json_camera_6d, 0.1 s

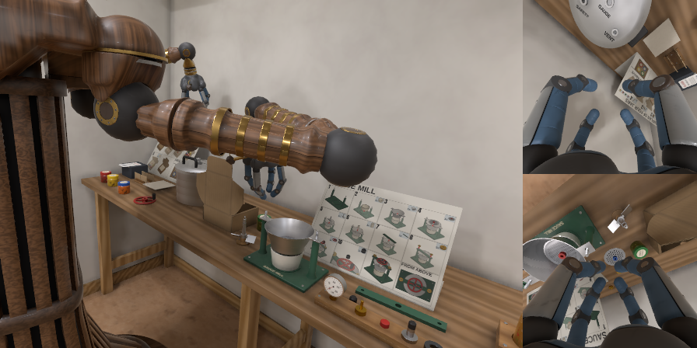R 17 60 1008, 9 90 43, 40 -43 81, 29, tips 0 -24 179, 25 0 179, 0 25 179, -25 0 179. L -334 -339 1529, 6 84 54, -66 44 -61, 69, tips 0 45 179, 45 0 179, 0 -44 179, -44 0 178. Base. Camera 1304, 8 -97 -25
{"right": {"position": [0.017, 0.060, 1.008], "rotation": [-0.913, -0.100, 0.395, 0.397, -0.432, 0.810], "gripper": 0.029, "thumb": [0.000, -0.024, 0.179], "index": [0.025, 0.000, 0.179], "middle": [0.000, 0.025, 0.179], "ring": [-0.025, 0.000, 0.179]}, "left": {"position": [-0.334, -0.339, 1.529], "rotation": [0.748, 0.319, -0.582, -0.661, 0.435, -0.611], "gripper": 0.069, "thumb": [0.000, 0.045, 0.179], "index": [0.045, 0.000, 0.179], "middle": [0.000, -0.044, 0.179], "ring": [-0.044, 0.000, 0.178]}, "base": [0.000, 0.000, 0.000]}

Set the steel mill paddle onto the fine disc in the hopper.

{"right": {"position": [-0.034, 0.081, 1.017], "rotation": [-0.849, -0.154, 0.505, 0.511, -0.483, 0.712], "gripper": 0.029, "thumb": [0.000, -0.025, 0.179], "index": [0.024, 0.000, 0.179], "middle": [0.000, 0.024, 0.178], "ring": [-0.024, 0.000, 0.179]}, "left": {"position": [-0.334, -0.340, 1.528], "rotation": [0.748, 0.320, -0.582, -0.661, 0.436, -0.610], "gripper": 0.069, "thumb": [0.000, 0.044, 0.179], "index": [0.045, 0.000, 0.178], "middle": [0.000, -0.045, 0.178], "ring": [-0.044, 0.000, 0.179]}, "base": [0.000, 0.000, 0.000]}
